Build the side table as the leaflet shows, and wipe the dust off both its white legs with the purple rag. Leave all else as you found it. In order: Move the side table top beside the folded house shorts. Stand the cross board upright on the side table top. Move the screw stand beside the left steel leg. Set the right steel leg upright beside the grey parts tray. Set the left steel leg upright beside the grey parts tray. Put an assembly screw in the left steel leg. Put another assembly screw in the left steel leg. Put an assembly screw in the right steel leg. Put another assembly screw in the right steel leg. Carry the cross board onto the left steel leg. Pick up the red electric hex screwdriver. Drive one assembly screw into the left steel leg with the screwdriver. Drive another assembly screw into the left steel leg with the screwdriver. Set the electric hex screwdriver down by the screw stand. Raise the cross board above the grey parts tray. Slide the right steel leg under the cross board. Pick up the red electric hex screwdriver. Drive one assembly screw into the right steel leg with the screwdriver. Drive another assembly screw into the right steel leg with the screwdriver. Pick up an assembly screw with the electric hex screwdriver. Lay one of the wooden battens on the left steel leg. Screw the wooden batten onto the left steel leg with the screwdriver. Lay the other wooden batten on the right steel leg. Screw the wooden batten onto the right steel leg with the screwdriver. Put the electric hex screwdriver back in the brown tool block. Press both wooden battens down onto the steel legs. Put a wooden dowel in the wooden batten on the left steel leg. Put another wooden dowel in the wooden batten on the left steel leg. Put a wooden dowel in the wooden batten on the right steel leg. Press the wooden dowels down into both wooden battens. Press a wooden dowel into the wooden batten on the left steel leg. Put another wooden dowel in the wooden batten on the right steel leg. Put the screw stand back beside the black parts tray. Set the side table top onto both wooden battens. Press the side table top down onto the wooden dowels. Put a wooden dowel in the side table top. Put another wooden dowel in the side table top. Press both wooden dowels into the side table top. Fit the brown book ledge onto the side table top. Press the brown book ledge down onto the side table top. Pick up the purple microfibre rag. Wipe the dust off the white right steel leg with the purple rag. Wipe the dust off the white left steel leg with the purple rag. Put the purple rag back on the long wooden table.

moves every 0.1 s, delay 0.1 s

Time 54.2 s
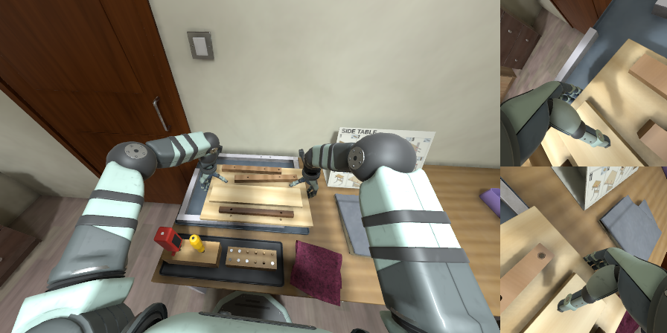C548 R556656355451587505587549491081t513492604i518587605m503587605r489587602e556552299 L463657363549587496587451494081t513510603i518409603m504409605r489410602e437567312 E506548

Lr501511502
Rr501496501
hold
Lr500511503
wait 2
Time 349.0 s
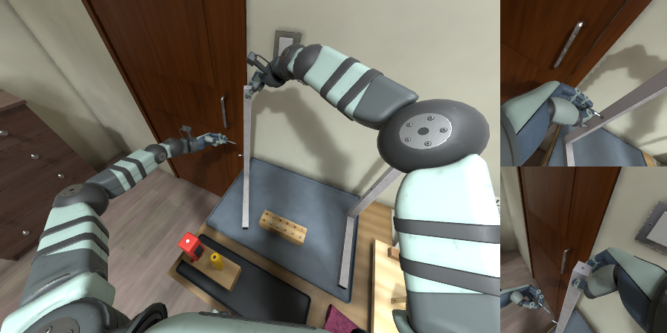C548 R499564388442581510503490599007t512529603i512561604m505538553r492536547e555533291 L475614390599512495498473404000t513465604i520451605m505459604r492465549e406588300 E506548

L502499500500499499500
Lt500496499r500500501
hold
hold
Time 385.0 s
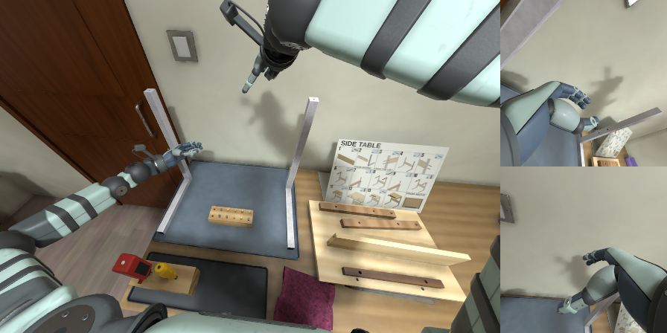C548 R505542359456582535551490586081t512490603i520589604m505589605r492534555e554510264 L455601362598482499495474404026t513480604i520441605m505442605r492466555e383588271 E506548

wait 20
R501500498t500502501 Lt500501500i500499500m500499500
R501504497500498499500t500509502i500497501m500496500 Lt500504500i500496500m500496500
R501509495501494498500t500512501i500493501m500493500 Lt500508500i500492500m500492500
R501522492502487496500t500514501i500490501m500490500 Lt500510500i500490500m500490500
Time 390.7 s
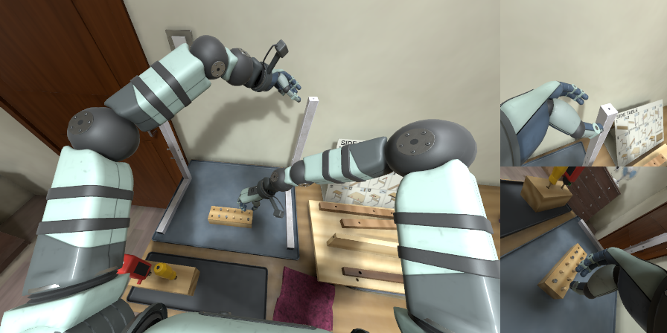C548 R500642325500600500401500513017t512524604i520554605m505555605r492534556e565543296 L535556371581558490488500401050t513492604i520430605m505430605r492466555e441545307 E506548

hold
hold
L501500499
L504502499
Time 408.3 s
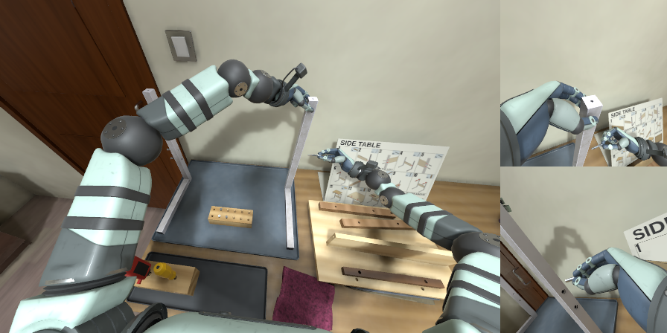C548 R569617367401506509508492599000t512533604i519543605m505541604r492536547e612594273 L546566370582557490488500401021t512478604i519445605m505445605r492464547e448550310 E506548

R493531500500497505500
R492531500501497506500
R492529499501497506500
R491522499500498504500
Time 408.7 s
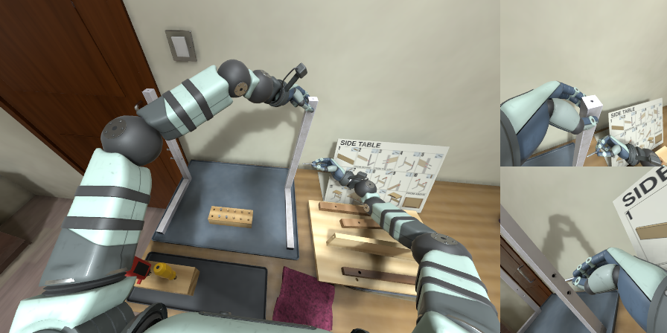C548 R566631368400497504504491600000t512533604i519543605m505541604r492536547e600609278 L546566370581557490488500401021t512478604i519445605m505445605r492464547e448550310 E506548

R492513499500499502500
R493505499
hold
R497499499
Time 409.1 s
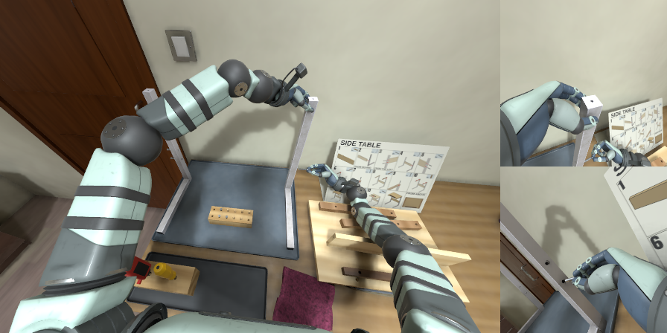C548 R563636368400494502503492600000t512533604i519543605m505541604r492536547e596613279 L546566370582557490488500401021t512478604i519445605m505445605r492464547e448550310 E506548

hold
hold
hold
hold
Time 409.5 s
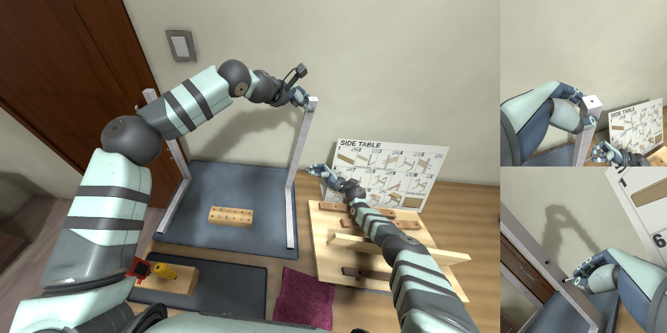C548 R563636368400494502503492600000t512533604i519543605m505541604r492536547e596613279 L546566370582557490488500401021t512478604i519445605m505445605r492464547e448550310 E506548

hold
hold
hold
hold
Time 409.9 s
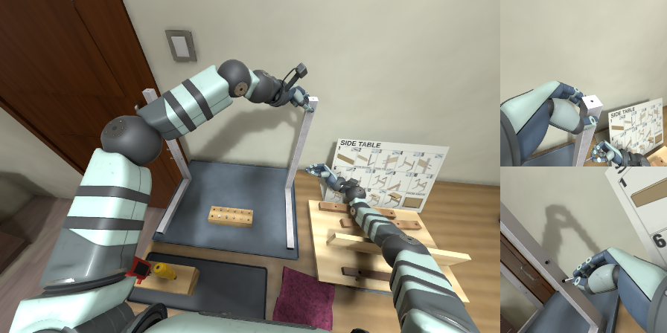C548 R563636368400494502503492600000t512533604i519543605m505541604r492536547e596613279 L546566370582557490488500401021t512478604i519445605m505445605r492464547e448550310 E506548

hold
hold
R499498498500500501500
hold
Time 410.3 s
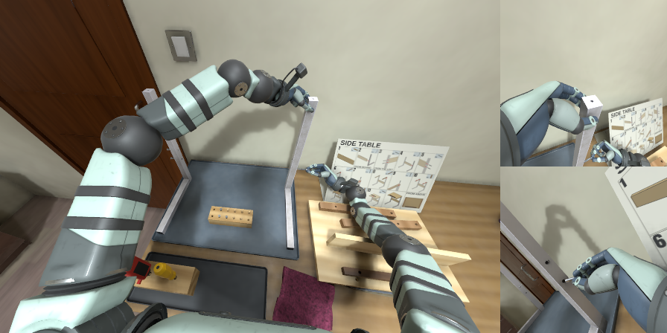C548 R563636368400494502503492600000t512533604i519543605m505541604r492536547e596613279 L546566370582557490488500401021t512478604i519445605m505445605r492464547e448550310 E506548

hold
R498499499
hold
hold
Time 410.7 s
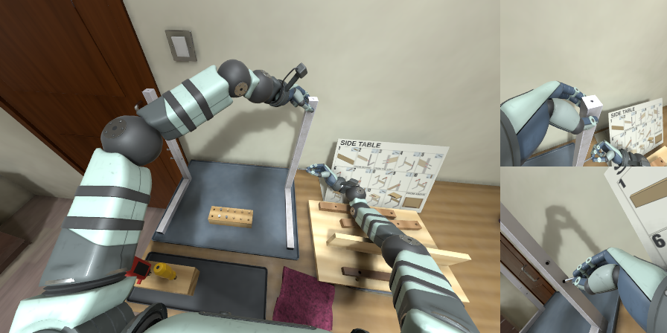C548 R563636368400493502503492600000t512533604i519543605m505541604r492536547e596614279 L546566370582557490488500401021t512478604i519445605m505445605r492464547e448550310 E506548

hold
hold
hold
hold
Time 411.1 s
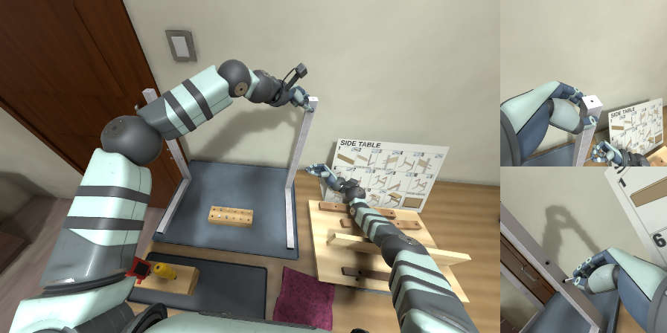C548 R563636368400493502503492600000t512533604i519543605m505541604r492536547e596614279 L546566370582557490488500401021t512478604i519445605m505445605r492464547e448550310 E506548

hold
hold
hold
hold
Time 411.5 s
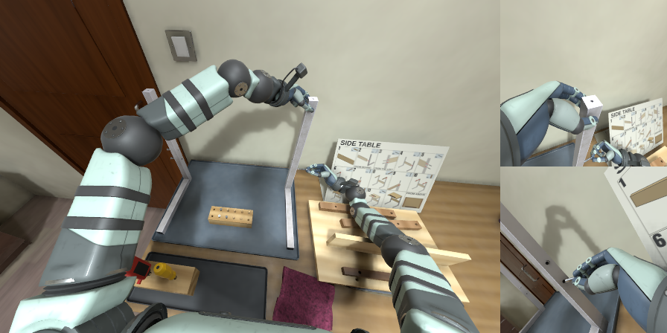C548 R563636368400493502503492600000t512533604i519543605m505541604r492536547e596614279 L546566370582557490488500401021t512478604i519445605m505445605r492464547e448550310 E506548

hold
hold
Lt501480494i500511496
hold
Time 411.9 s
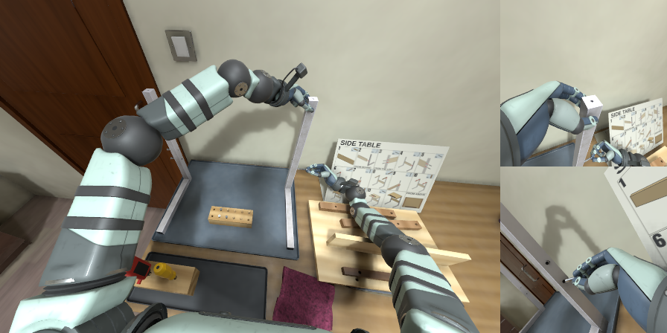C548 R563636368400493502503492600000t512533604i519543605m505541604r492536547e596614279 L546566370582557490488500401021t512478604i519445605m505445605r492464547e448550310 E506548

hold
hold
hold
hold
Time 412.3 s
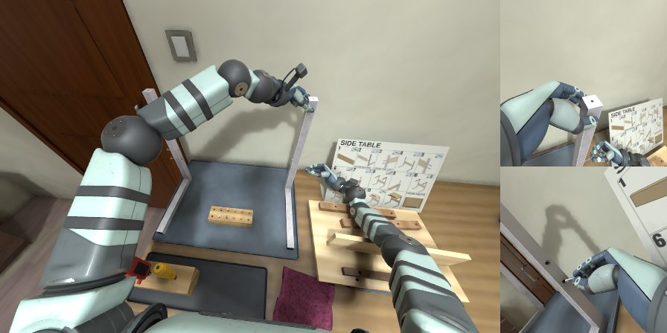C548 R563636368400493502503492600000t512533604i519543605m505541604r492536547e596614279 L546566370581557490488500401021t513479604i521445605m505445605r492464547e448550310 E506548

hold
hold
hold
hold
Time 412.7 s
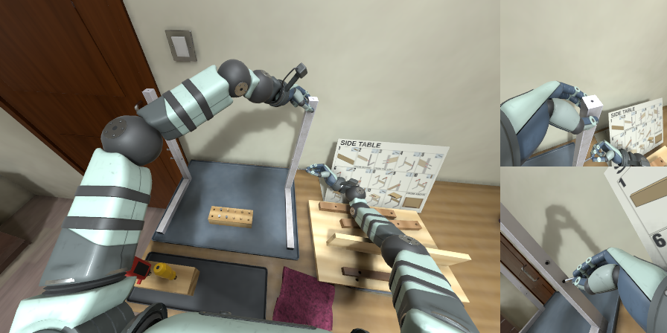C548 R563636368400493502503492600000t512533604i519543605m505541604r492536547e596614279 L546566370581557490488500401021t513479604i521445605m505445605r492464547e448550310 E506548

hold
hold
hold
hold
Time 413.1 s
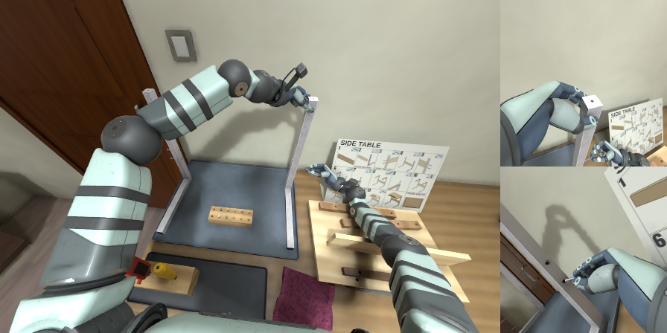C548 R563636368400493502503492600000t512533604i519543605m505541604r492536547e596614279 L546566370581557490488500401021t513479604i521445605m505445605r492464547e448550310 E506548

hold
hold
hold
hold
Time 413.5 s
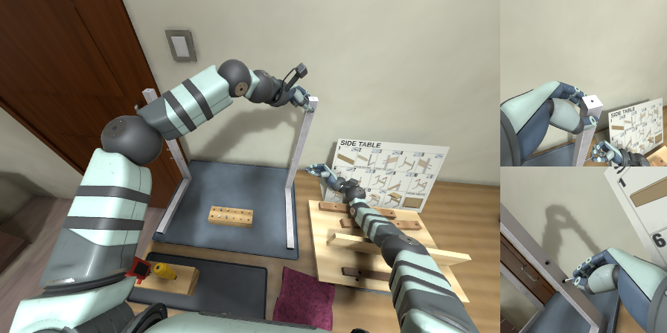C548 R563636368400493502503492600000t512533604i519543605m505541604r492536547e596614279 L546566370581557490488500401021t513479604i521445605m505445605r492464547e448550310 E506548

Lt502479494i498511497
hold
hold
hold
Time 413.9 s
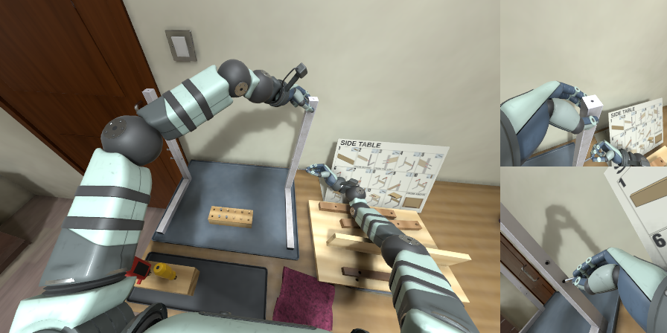C548 R563636368400493502503492600000t512533604i519543605m505541604r492536547e596614279 L546566370581557490488500401021t513479604i521445605m505445605r492464547e448550310 E506548

hold
hold
hold
hold
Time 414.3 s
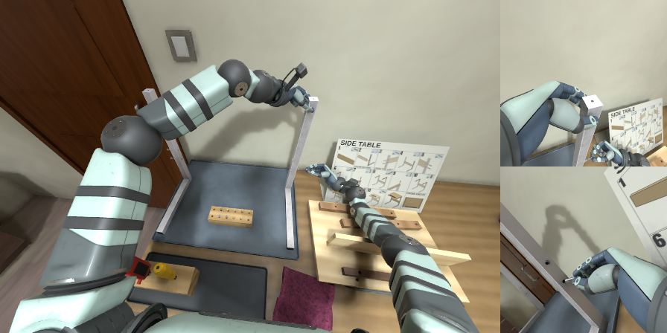C548 R563636368400493502503492600000t512533604i519543605m505541604r492536547e596614279 L546566370581557490488500401021t513479605i521445605m505445605r492464547e448550310 E506548

hold
hold
hold
hold
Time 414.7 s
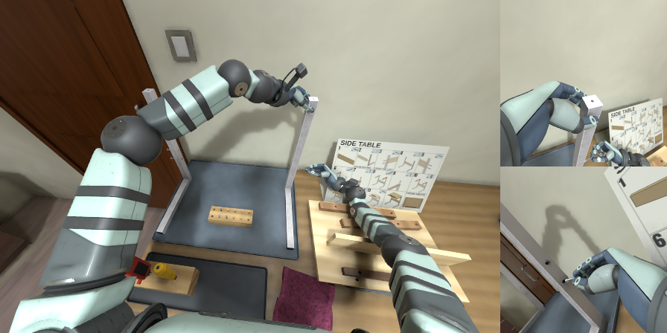C548 R563636368400493502503492600000t512533604i519543605m505541604r492536547e596614279 L546566370581557490488500401021t513479605i521445605m505445605r492464547e448550310 E506548

hold
hold
hold
hold
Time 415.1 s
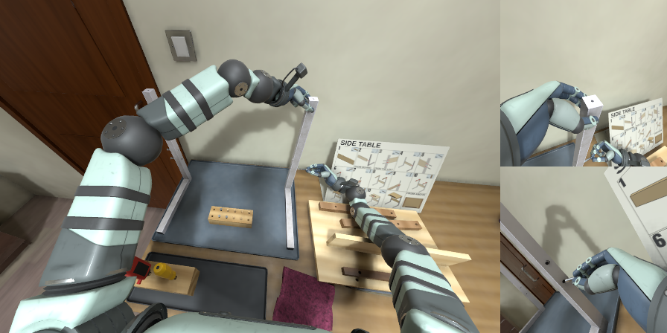C548 R563636368400493502503492600000t512533604i519543605m505541604r492536547e596614279 L546566370581557490488500401021t513479605i521445605m505445605r492464547e448550310 E506548

hold
hold
hold
hold
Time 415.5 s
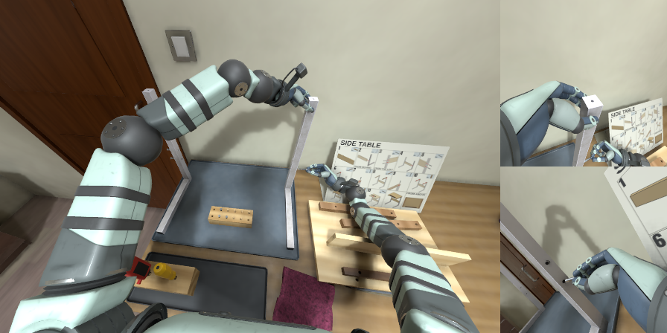C548 R563636368400493502503492600000t512533604i519543605m505541604r492536547e596614279 L546566370581557490488500401021t513479605i521445605m505445605r492464547e448550310 E506548

hold
hold
hold
hold
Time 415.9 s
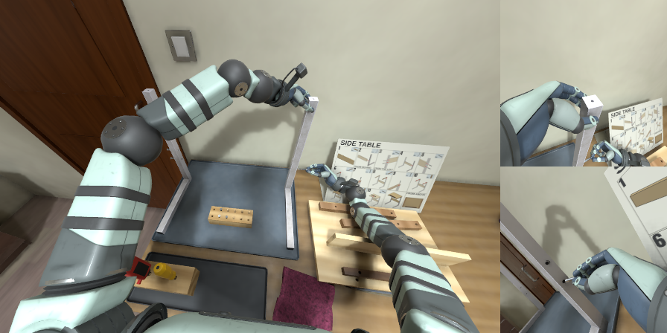C548 R563636368400493502503492600000t512533604i519543605m505541604r492536547e596614279 L546566370581557490488500401021t513479605i521445605m505445605r492464547e448550310 E506548

hold
hold
hold
hold
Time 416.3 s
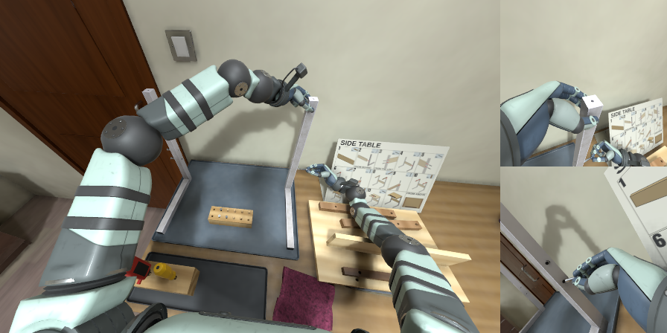C548 R563636368400493502503492600000t512533604i519543605m505541604r492536547e596614279 L546566370581557490488500401021t513479605i521445605m505445605r492464547e448550310 E506548

hold
hold
hold
hold
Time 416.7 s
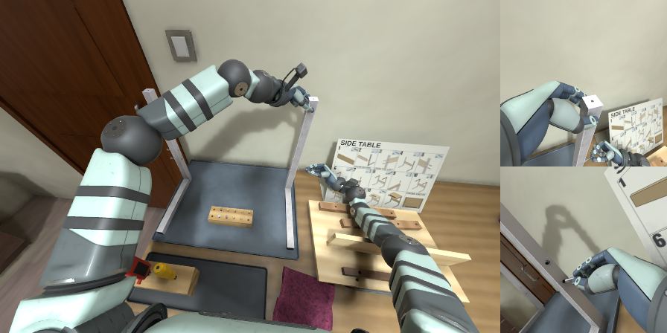C548 R563636368400493502503492600000t512533604i519543605m505541604r492536547e596614279 L546566370581557490488500401021t513479605i521445605m505445605r492464547e448550310 E506548

hold
hold
hold
hold
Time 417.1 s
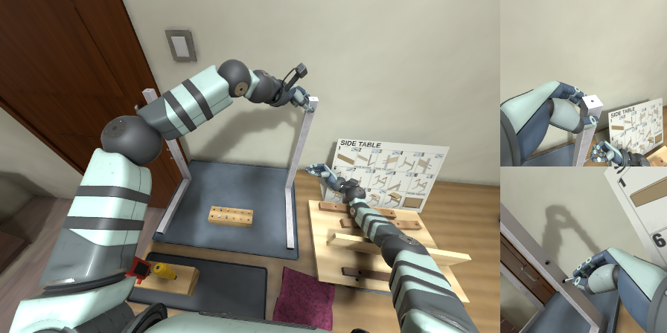C548 R563636368400493502503492600000t512533604i519543605m505541604r492536547e596614279 L546566370581557490488500401021t513479605i521445605m505445605r492464547e448550310 E506548

hold
hold
hold
hold
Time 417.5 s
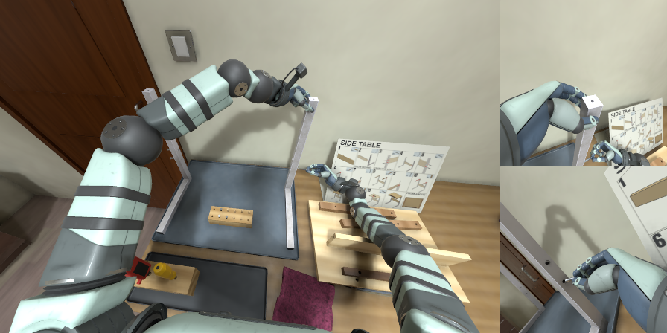C548 R563636368400493502503492600000t512533604i519543605m505541604r492536547e596614279 L546566370581557490488500401021t513479605i521445605m505445605r492464547e448550310 E506548

hold
hold
hold
hold
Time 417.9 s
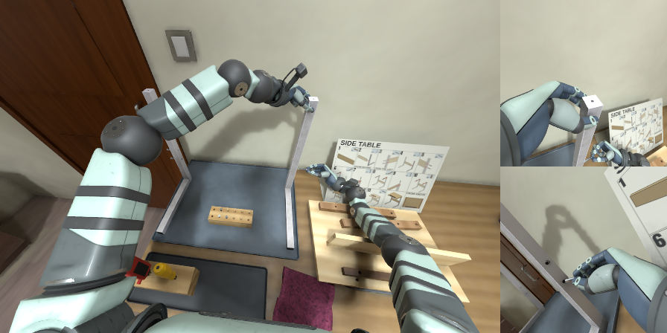C548 R563636368400493502503492600000t512533604i519543605m505541604r492536547e596614279 L546566370581557490488500401021t513479605i521445605m505445605r492464547e448550310 E506548

Lt503479493i497512496
hold
hold
hold
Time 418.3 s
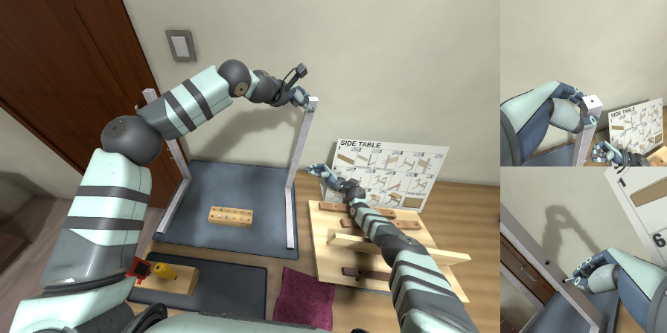C548 R563636368400493502503492600000t512533604i519543605m505541604r492536547e596614279 L546566370581557490488500401021t513478604i519445605m505445605r492464547e448550310 E506548

Rt500506498i500496499m500498499
hold
R498498499
R497497499
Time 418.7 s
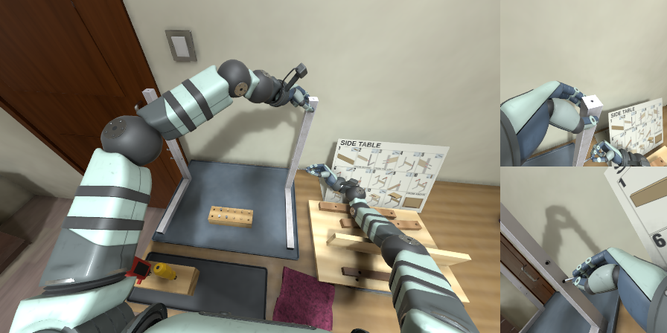C548 R563636368400493502503492600000t512533604i521543605m505541604r492536547e596614279 L546566370581557490488500401020t513478604i519445605m505445605r492464547e448550310 E506548

R495497499t501506498i498495499m500497499
R494498499
R492498499
R491498499
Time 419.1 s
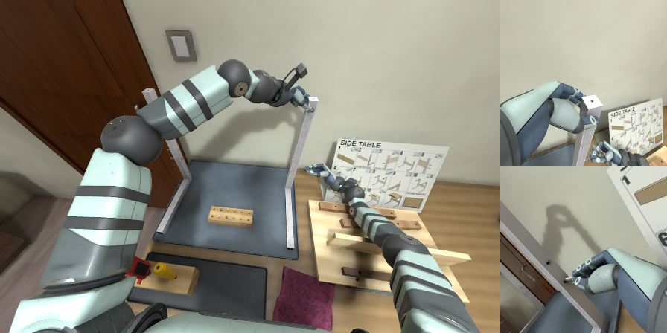C548 R562636368400493502503492600000t512533604i520542606m505540604r492536547e596613279 L546566370581557490488500401020t513478604i519445605m505445605r492464547e448550310 E506548

R488498499t501507498
R486498500
R486498500 Lt501479493i499512496m500509497
R488498500
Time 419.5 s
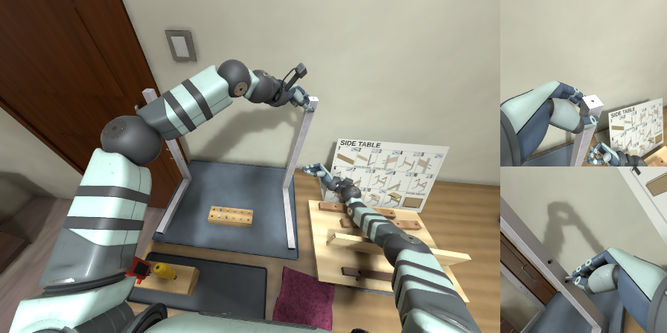C548 R557636368400493503503492600000t512534604i520541605m505539604r492536547e596612280 L546566370581557491488500401020t514479605i519445605m505446605r492464547e448550310 E506548

R491498499
R493498499
hold
hold
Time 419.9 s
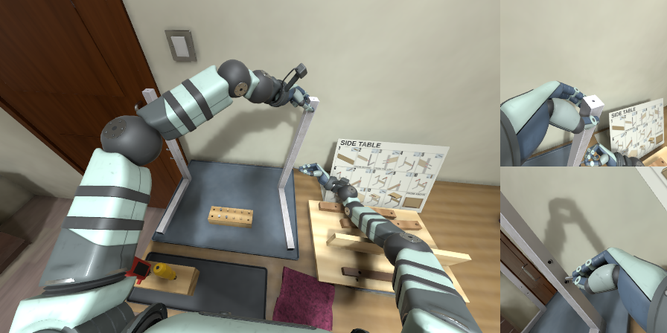C548 R555635368400493503503492600000t513534604i520541605m505539604r492536547e596612280 L546566370581557491489500401021t514479605i519446605m505447604r492464547e448550310 E506548

hold
hold
Lt499478493i499511497m500507498
hold
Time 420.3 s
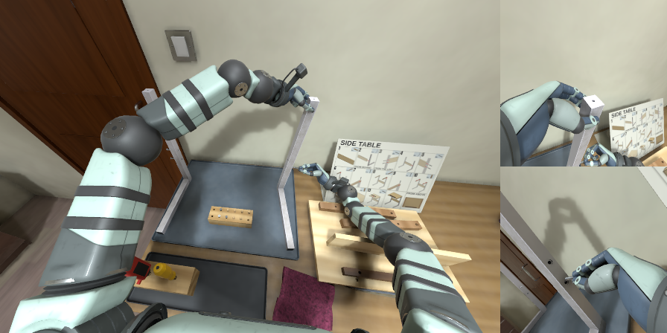C548 R555636368400493503503492600000t513534604i520541605m505539604r492536547e596612280 L546566370581557491489500401021t514479605i519446605m505447604r492464547e448550310 E506548

hold
hold
hold
hold
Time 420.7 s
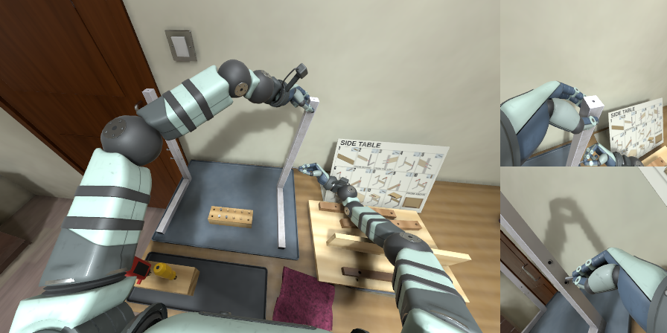C548 R555635368400493502503492600000t513534604i520541605m505539604r492536547e596612280 L547566370581557490488500401021t512479604i519445605m505445605r492464547e448550310 E506548

hold
hold
hold
hold
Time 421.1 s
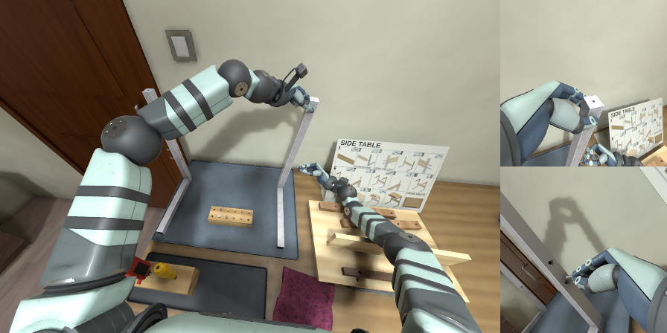C548 R555635369400493502503492600000t513534604i520541605m505539604r492536547e596612280 L546566370581557490488500401021t512479604i519445605m505445605r492464547e448550310 E506548

Lt502473490i499514495m500511495
Lt505460479i498522491m499519491
Lt507454470i497526487m499523487
Lt507453470
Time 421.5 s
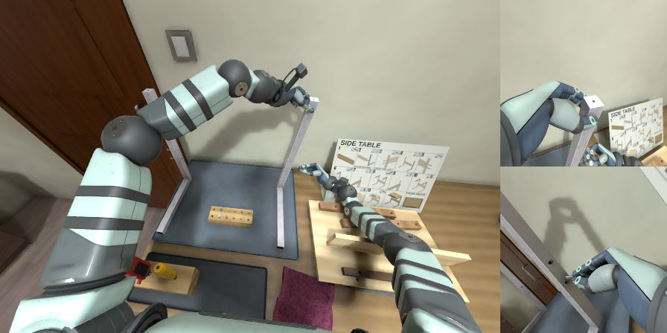C548 R555635369400493502503492600000t513534604i520541605m505539604r492536547e596612280 L546566370581557490488500401019t512478604i523446605m503446605r492464547e448550310 E506548

Lt507452469i493527487m501524487
hold
hold
hold
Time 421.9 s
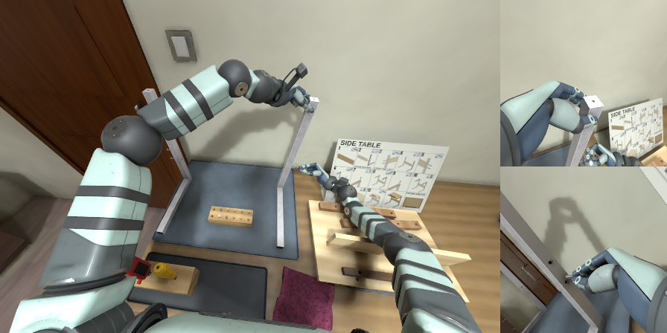C548 R555635369400493502503492600000t513534604i520541605m505539604r492536547e596612280 L547566370581557490488500401019t512478604i520446605m505446605r492464547e448550310 E506548

L498499499
L497499499
hold
hold
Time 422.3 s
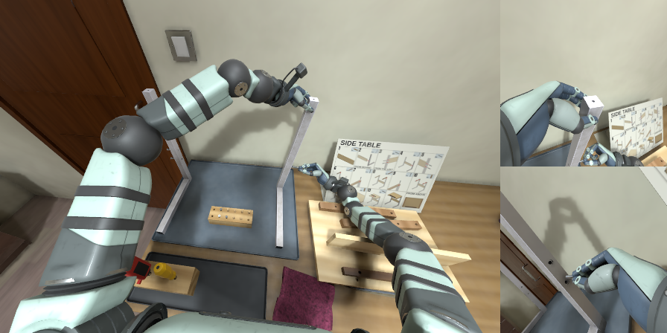C548 R555635369400493502503492600000t513534604i520541605m505539604r492536547e596612280 L546566370581557490488500401019t512478604i521446605m505446605r492464547e447550310 E506548

hold
hold
hold
R501499498
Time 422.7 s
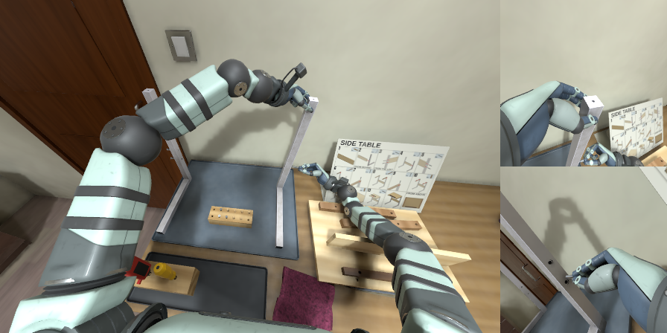C548 R555635369400493502503492600000t513534604i520541605m505539604r492536547e596612280 L546566370581557490488500401019t512478604i521446605m505446605r492464547e447550310 E506548

R504498498
R510497497
R516495496500500499500
R517490496500501498500
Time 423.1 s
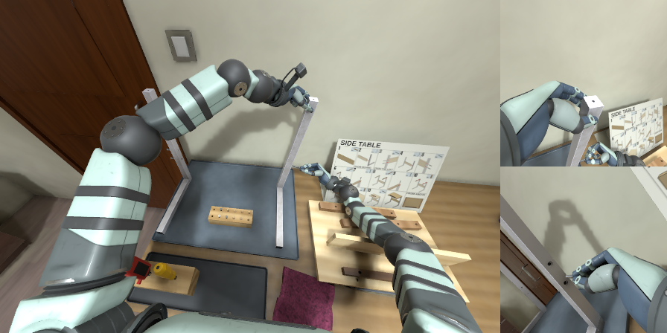C548 R558635368400493502503492600000t513534604i520541605m505539604r492536547e598612279 L546566370581557490488500401019t512478604i521446605m505446605r492464547e448550310 E506548

R515484496500502497500
R512479497500502496500 L498497499
R510477497500503495500 L498494499
R509476497500503495500 L499489498
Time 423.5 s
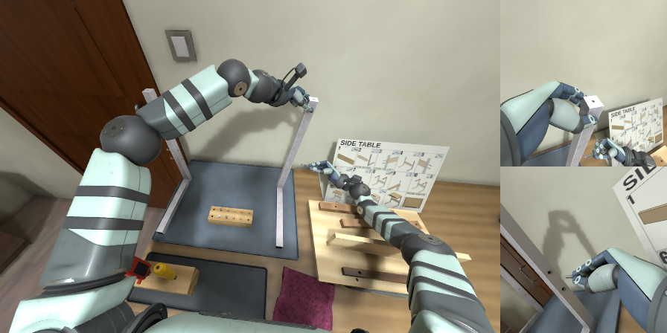C548 R565628367400498505505492600000t513534604i520541605m505539604r492536547e606602276 L546566370581557490488499401019t512478604i520446605m505446605r492464547e448549310 E506548

R510475496500503495500 L499484497t510453469i495528486m499525486
R509476496500503495500 L498484497501500499500
R507479496500502495500 L497486498
R504486497500501497500 L496490499500500497500
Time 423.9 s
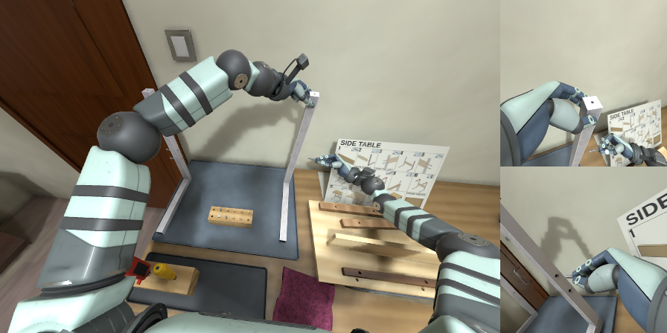C548 R569619366401505510510491599000t513534604i520541605m505539604r492536547e614591272 L546561370582557490488500401019t510477604i521447605m506445606r492464547e448547308 E506548

R502492499500501498500 L497494499500500496500
R500496499 L497498499499500496500
L497498499499500496500
L497499498500500496500
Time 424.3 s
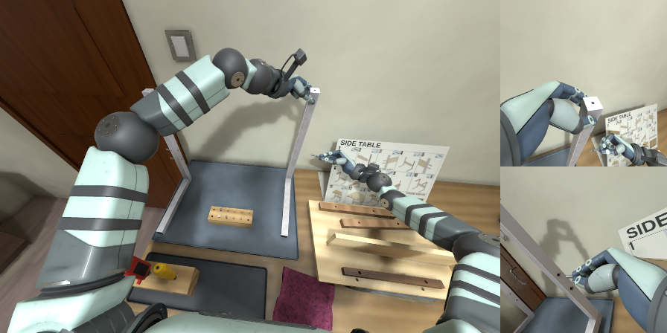C548 R571616366401508511510491599000t513534604i520541605m505539604r492536547e615589271 L546559370584553490488500401019t510478604i521447605m506445606r492464547e446548309 E506548

L497499498500500497500t513453468m498526485
L498499498500500498500
L499500498
L498502498499500499500
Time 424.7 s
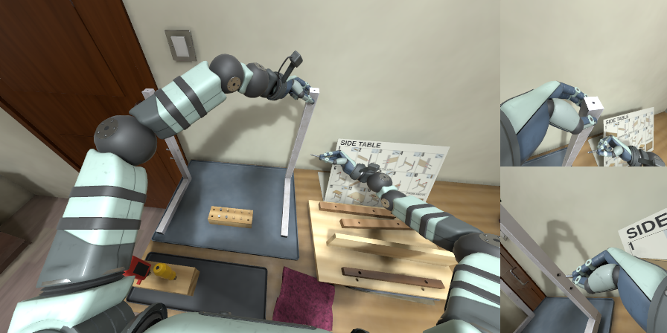C548 R571616366401508511510491599000t513535604i520541605m505539604r492536547e615589271 L545559370586549490488501401019t510478604i521447605m506445606r492464547e445550310 E506548

L498505498
L498508498
L498509498
L498508498
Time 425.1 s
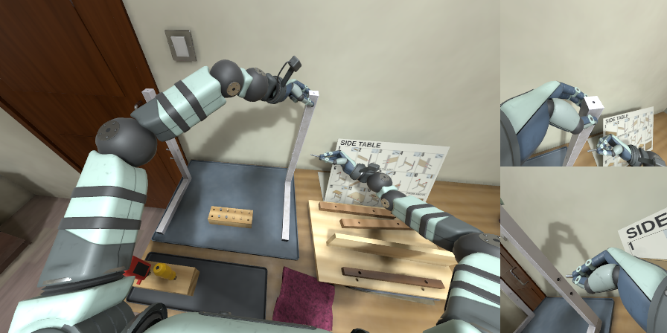C548 R571616366401508511510491599000t513535604i520541605m505539604r492536547e615589271 L545562370587549490488500401019t512478604i521446606m505445606r492464547e444552310 E506548

L498507499
L499505498
L499502498
hold
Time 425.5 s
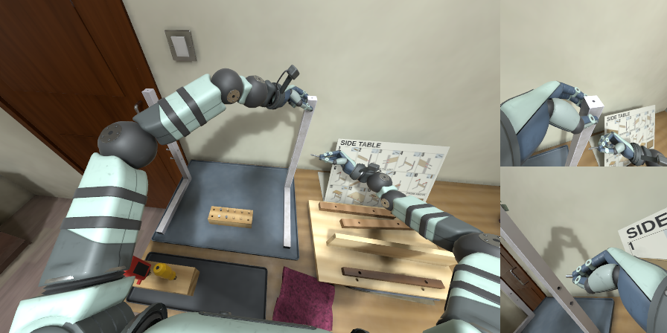C548 R571616366401508511510491599000t513535604i520541605m505539604r492536547e615589271 L546566370587549489488500401019t513478604i521446606m505446606r492464547e443554311 E506548

hold
hold
hold
hold
